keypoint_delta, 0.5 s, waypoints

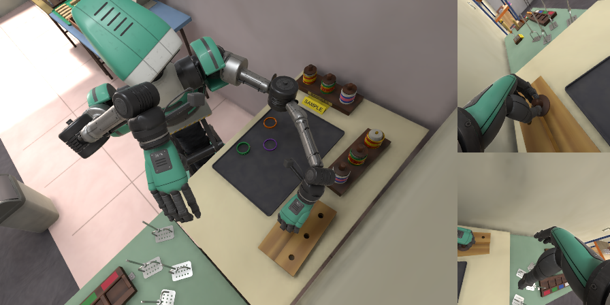R -190 515 220, 0 100 0, 25 0 -97, 96, tips 15 -12 123, 21 106 124, 4 106 125, -13 107 122, -28 104 102. L 28 896 249, -2 100 -2, 75 2 66, 13, tips 16 -32 124, 21 -62 126, 4 -60 126, -12 -55 121, -28 -56 109. Base. Camera 985, -17 85 50, 98 20 0

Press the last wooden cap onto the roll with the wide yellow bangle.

R500500500 L566418557487499494514500506t500487496i499508497m500506498r500500500l500500500 B500500500
